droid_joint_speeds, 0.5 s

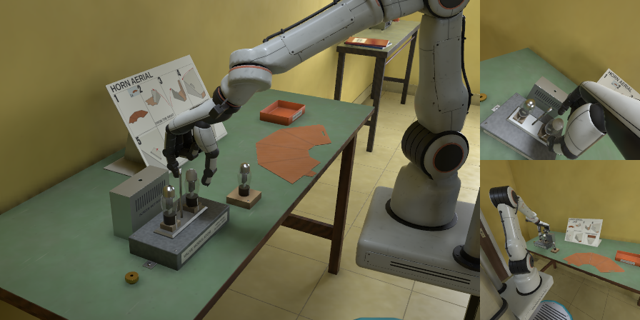R joints -32 4 114 -49 44 52, 571 247 147, 0 0 -100, 100 -9 1, 35, tips 22 27 177, 22 105 179, 8 62 105, -14 57 94, -30 55 84. Torso joints 462. Camera 99 1145 667, 33 -84 -43, -93 -37 2

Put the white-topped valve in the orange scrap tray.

[0.00, 0.00, 0.00, 0.00, 0.00, 0.00, 1.00, 0.000, 0.032, 0.000, 0.002, -0.034, 0.000, 0.000, -0.001, 0.002, 0.000, 0.000, 0.000, 0.000, 0.000, 0.000, 0.000]
